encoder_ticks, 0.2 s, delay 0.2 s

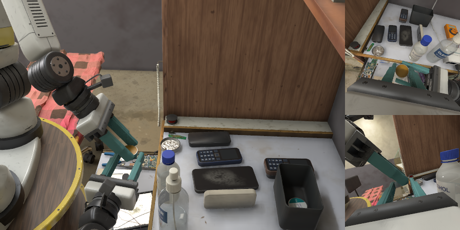R joints -87 -75 -111 140 25 29 48, 431 -84 203, 33 94 0, 94 -33 0, 48. L joints -31 7 19 142 101 -30 105, 433 -82 227, 59 -12 -80, -20 -98 -1, 40. Camera 468 -764 834, 8 80 -60, 99 -10 0
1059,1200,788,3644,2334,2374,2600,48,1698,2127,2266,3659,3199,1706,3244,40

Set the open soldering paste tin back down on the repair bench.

1062,1203,786,3642,2333,2381,2602,59,1697,2127,2266,3661,3193,1705,3249,30
